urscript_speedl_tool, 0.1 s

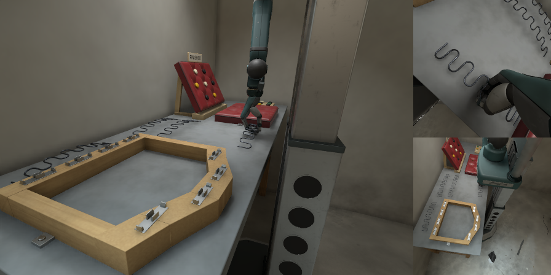R 220 239 811, 56 80 -21, -75 60 28, 1, tips 17 48 120, 21 67 125, 5 61 124. Base. Camera 1072, 1 32 95, 100 -2 0

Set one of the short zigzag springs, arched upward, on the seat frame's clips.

speedl(in_tool([-0.008, -0.007, -0.134, 0.00, 0.00, 0.00]), a=5)
rq_move(255)
set_thumb([0.000, 0.000, 0.000])
set_index([0.000, 0.000, 0.000])
set_middle([0.000, 0.000, 0.000])
set_base([0.000, 0.000, 0.00])
